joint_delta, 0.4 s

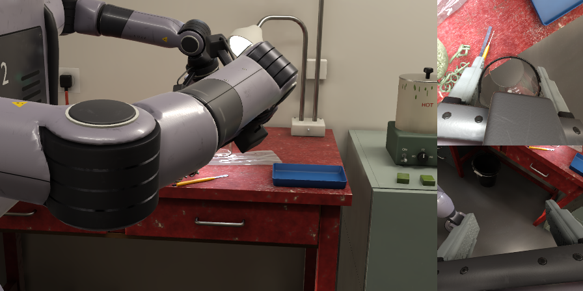R joints 84 13 -82 84 -56 59 -77, 390 118 244, -33 73 -60, 74 60 32, 94. L joints 62 102 -71 106 -106 68 -121, 351 601 154, 24 28 -93, 75 -66 0, 71. Torso joints 348. Camera 474 -745 487, -9 96 -27, 100 10 1

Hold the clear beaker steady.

R388512510486536378474500 L512417539614452603613490 T501
